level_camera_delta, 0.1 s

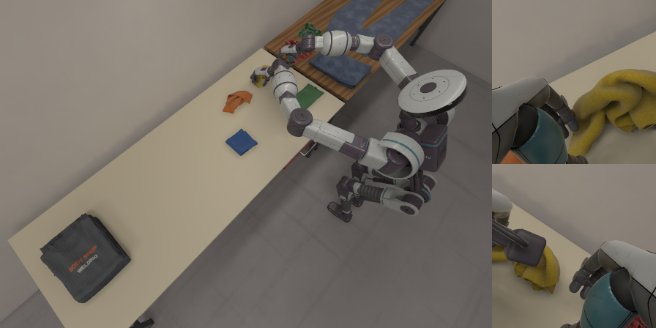R 296 1273 1378, -3 100 2, -73 -3 68, 51, tips 21 22 153, 30 93 154, 6 94 154. L 128 1340 1266, -6 100 2, 88 6 -46, 38, tips 21 -29 153, 30 -87 154, 6 -87 154. Base. Camera 2178, 2 90 43, 100 -2 0

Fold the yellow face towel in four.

R500500500500500500501t500500500 L500513500500500500501t500500500i500499500m500500500
